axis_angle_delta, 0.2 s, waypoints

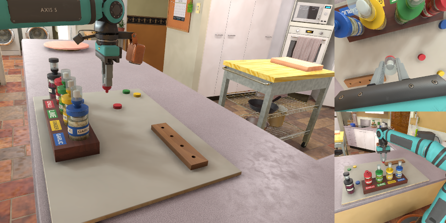R 516 230 182, 0 0 -100, -7 100 0, 28. Camera 345 -563 432, 42 82 -40, 90 -42 9

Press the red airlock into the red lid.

position: -4.3 5.3 1.4; rotation: 0.83 0.56 -0.03 0.5; gripper: 1.9
